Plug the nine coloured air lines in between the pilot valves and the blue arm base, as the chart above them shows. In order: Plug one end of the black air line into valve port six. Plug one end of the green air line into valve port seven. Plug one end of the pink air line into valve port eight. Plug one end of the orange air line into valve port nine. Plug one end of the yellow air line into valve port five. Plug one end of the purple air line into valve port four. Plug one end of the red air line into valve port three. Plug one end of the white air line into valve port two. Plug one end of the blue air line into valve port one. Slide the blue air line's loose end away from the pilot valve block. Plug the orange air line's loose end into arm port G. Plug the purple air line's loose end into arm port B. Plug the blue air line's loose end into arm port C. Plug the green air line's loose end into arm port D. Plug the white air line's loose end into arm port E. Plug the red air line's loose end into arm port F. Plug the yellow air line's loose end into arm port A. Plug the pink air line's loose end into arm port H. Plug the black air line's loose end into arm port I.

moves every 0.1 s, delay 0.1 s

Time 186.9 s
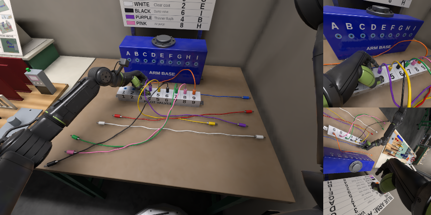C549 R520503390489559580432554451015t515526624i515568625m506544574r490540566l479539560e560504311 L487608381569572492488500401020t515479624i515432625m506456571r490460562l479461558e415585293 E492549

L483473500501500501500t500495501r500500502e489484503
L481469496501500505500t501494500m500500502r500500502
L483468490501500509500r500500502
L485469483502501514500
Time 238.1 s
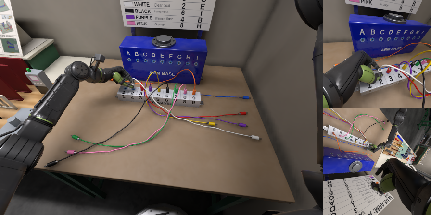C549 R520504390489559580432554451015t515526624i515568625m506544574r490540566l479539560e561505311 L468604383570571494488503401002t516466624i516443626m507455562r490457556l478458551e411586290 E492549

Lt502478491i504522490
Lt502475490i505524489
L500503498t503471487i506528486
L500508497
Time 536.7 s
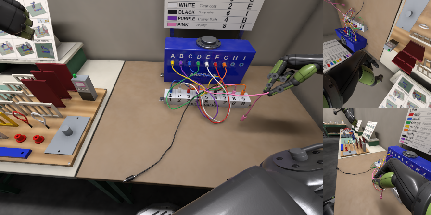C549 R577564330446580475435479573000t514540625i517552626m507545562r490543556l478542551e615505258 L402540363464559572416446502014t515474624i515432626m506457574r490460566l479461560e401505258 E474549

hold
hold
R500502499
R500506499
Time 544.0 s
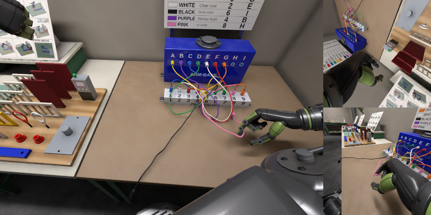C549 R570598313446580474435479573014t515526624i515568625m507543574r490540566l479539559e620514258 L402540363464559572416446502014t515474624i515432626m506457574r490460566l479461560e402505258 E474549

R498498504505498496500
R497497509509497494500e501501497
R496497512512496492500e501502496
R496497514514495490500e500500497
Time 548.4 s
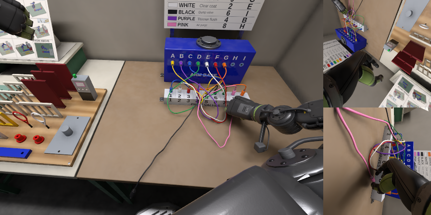C549 R579617354534572561413500549014t515526624i515567625m507543574r490540566l479539559e620520284 L402540363464559572416446502014t515474624i515432626m506457574r490460566l479461560e402505258 E474549

R500503499
R500502499
R500503499
R500504499
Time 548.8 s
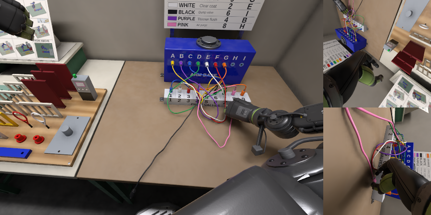C549 R579619354535569563413500549014t515526624i515567625m507543574r490540566l479539559e620523286 L402540363464559572416447502014t515474624i515432626m506457574r490460566l479461560e402505258 E474549

R500505498
R499504498
hold
hold
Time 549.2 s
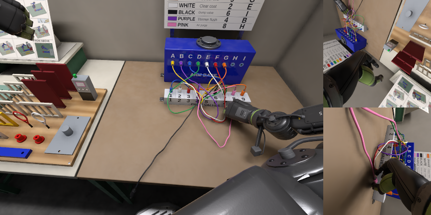C549 R580620355535569564413499549014t514526624i515567625m507543574r490540566l479539559e621524287 L402540363464559572416447502014t515474624i515432626m506457574r490460566l479461560e402505258 E474549

R500501498
R500500498t501504500i500495500
hold
Rt501504500i501495500
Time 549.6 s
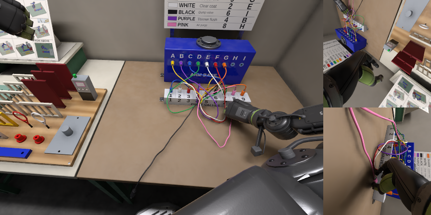C549 R580620354535569563413499549012t514528624i515567626m507543574r490540566l479539559e621524286 L402540363464559572416447502014t515474624i515432626m506457574r490460566l479461560e402505258 E474549

R500500499t501504500i501493500
hold
Rt500503500i501492499
Rt500503500i501491499
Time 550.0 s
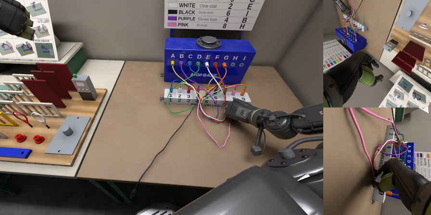C549 R580620355535569563413499549006t515532624i515563626m507543574r490540566l479539559e621524286 L402540363464559572416447502014t515474624i515432626m506457574r490460566l479461560e402505258 E474549

Rt500503500
Rt500504500i501492499
Rt501505498i502491497
Rt502517494i504480492m500500498r500500497l500501498
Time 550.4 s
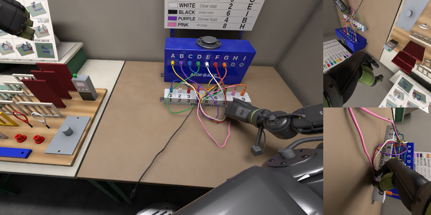C549 R579620355535569563413499548002t515534625i515559627m507543574r490540566l479539559e621524286 L402540363464559572416447502014t515474624i515432626m506457574r490460566l479461560e402505258 E474549

Rt503526489i506470486m500500497l501500497
Rt503528488i506469485m500500497r500500497l501500497
Rm500500497r500500497l501500498
Rm500500497r500500497l500500498
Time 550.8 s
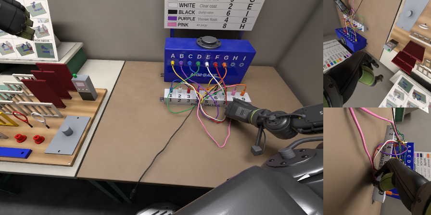C549 R580620355535569563413499549000t515535624i516557626m507543571r490540563l479539556e621524286 L402540363464559572416447502014t515474624i515432626m506457574r490460566l479461560e402505258 E474549

Rm500500497r500500497l500500498
Rm500500497r500500497l500500498
R500500498
R500496498m500500497r500501497l500501498
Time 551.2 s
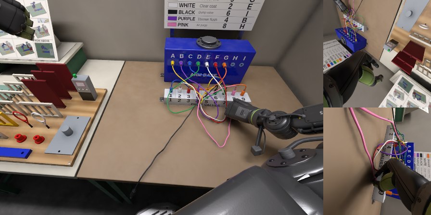C549 R580620355535569563413500549000t515535624i516557626m507543567r490540559l479539554e621524286 L402540363464559572416447502014t515474624i515432626m506457574r490460566l479461560e402505258 E474549

R500490498
R500480499t503525490i505473487m500500497
R501470500t502516495i503481493m500501498r499501499l500501499
R504462501501499501500t502513496i503484494
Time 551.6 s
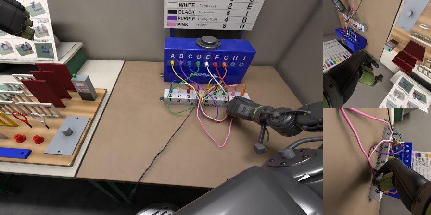C549 R580614354535569563413500549000t515535624i516557626m507543564r490541557l479540552e620520284 L402540363464559572416446502014t515474624i515432626m506457574r490460566l479461560e401505258 E474549

R508456502501499502500m500501499l500501499
R511453503501498503500r500501499l500501499
R512453505501496504500
R511460508502495506500t502516495i502483494r500501499
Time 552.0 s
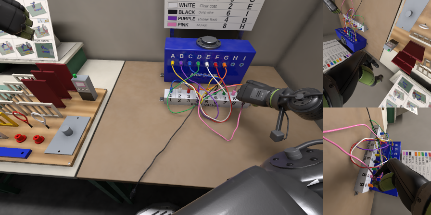C549 R583596356531570565411496546002t515534624i517557626m507545563r490542556l478542551e618510270 L402540363464559572416447502014t515474624i515432626m506457574r490460566l479461560e402505258 E474549

R510470512502493508500
R507481517503492510500t502514496i502484495
R504489520503490512500t502517495i503482493
R501492522503489513500t501515496i502485494
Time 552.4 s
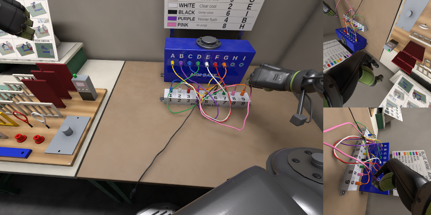C549 R586585362514570570408483536002t515534625i517556626m507545563r490543556l478542551e624524255 L402540363464559572416447502014t515474624i515432626m506457574r490460566l479461560e402505258 E474549

R500491523504489513500
R499492525504489513500t502515495
R499495528504489513500
R497501534504490511500
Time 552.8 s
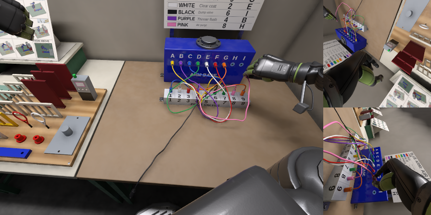C549 R586582373488567574409463519002t514533625i516556626m507545563r490543556l478542551e628548260 L402540363464559572416446502014t515474624i515432626m506457574r490460566l479461560e401505258 E474549

R496507539503492510500
R496512535502494507500
R498514526502496504500
R499512515
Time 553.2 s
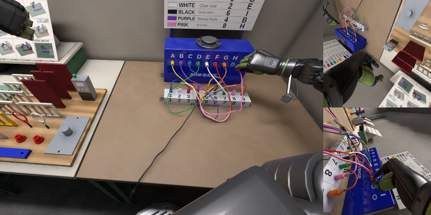C549 R584586388471561574413451507002t514533625i516556626m507545563r490543556l478542551e626556278 L402540363464559572416446502014t515474624i515432626m506457574r490460566l479461560e401505257 E474549

R500508506
R500503501
R500500499
R499499499
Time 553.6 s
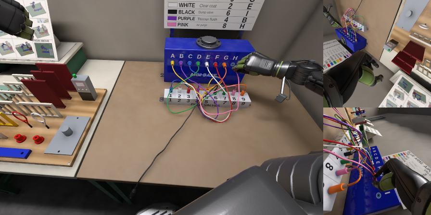C549 R584589391470560574413450506002t514533625i516556626m507545563r490543556l478542551e625556284 L402540363464559572416446502014t515474624i515432626m506457574r490460566l479461560e401505257 E474549

hold
hold
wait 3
R500498498
hold
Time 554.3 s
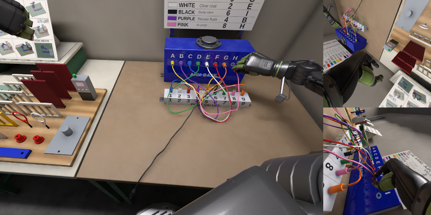C549 R584589391471560574413450506002t514533625i516556626m507545563r490543556l478542551e625556284 L402540363464559572416446502014t515474624i515432626m506457574r490460566l479461560e401505258 E474549

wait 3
R500498503
R501499507500501500500
R500499507
R500499506
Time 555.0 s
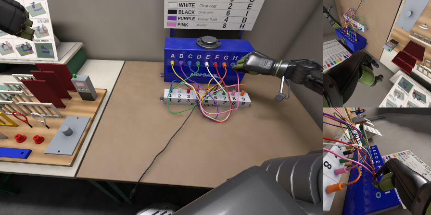C549 R584589393471560574413450506002t514533625i516556626m507545563r490543556l478542551e625556285 L402540363464559572416446502014t515474624i515432626m506457574r490460566l479461560e401505258 E474549

R500498504
R500498503500500500500
R500498503
R500498503
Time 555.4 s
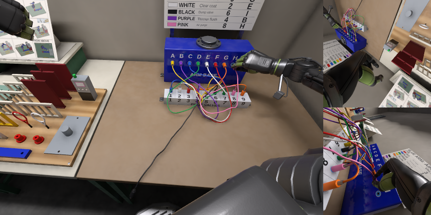C549 R584589395471561574414450507002t514533625i516556626m507545563r490543556l478542551e624555288 L402540363464559572416447502014t515474624i515432626m506457574r490460566l479461560e401505257 E474549

hold
Rt501517495i503484494
Rt501520493i504481492
Rt501522492i504478491
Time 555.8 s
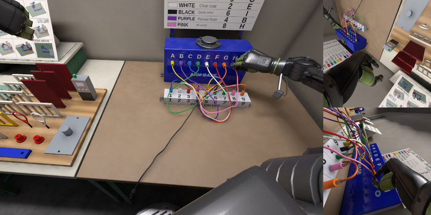C549 R584589397471561574414450507002t515533625i516556626m507545563r490543556l478542551e623555289 L402540363464559572416447502014t515474624i515432626m506457574r490460566l479461560e401505258 E474549

Rt502525490i502476489
Rt504527489i499475487
Rt506529487i504471485
hold
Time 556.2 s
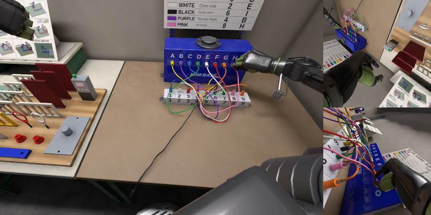C549 R584589396471561574414450507001t512534624i516556626m507545563r490543556l478542551e623555289 L402540363464559572416446502014t515474624i515432626m506457574r490460566l479461560e401505258 E474549

hold
hold
R499498500
R499498502
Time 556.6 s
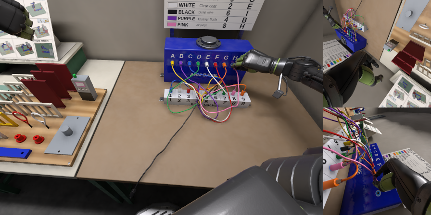C549 R585589397471561574414450507001t513534624i517556626m507545563r490543556l478542551e623555289 L402540363464559572416447502014t515474624i515432626m506457574r490460566l479461560e401505258 E474549

R499498504
R500498506
R500499506
R500498505
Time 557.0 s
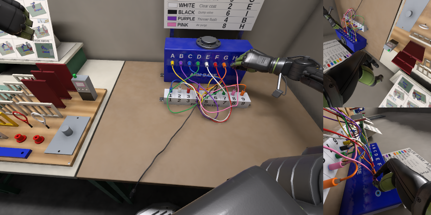C549 R584589398471561574414450507001t513534624i517556626m507545563r490543556l478542551e623554291 L402540363464559572416446502014t515474624i515432626m506457574r490460566l479461560e401505258 E474549

hold
Rt506529488
hold
hold
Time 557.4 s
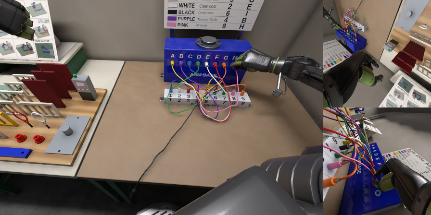C549 R585589398471561574414450507001t514534624i517556626m507545563r490543556l478542551e623554292 L402540363464559572416446502014t515474624i515432626m506457574r490460566l479461560e402505258 E474549

R500499505
R500499506
R500499506
R501499507
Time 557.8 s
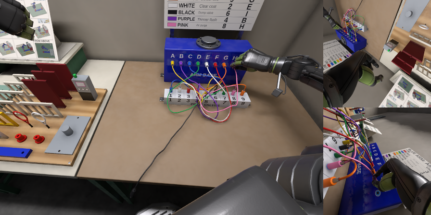C549 R585589399470561574414450507001t515534624i517556626m507545563r490543556l478542551e623554292 L402540363464559572416446502014t515474624i515432626m506457574r490460566l479461560e402505259 E474549

hold
R501500507
hold
hold
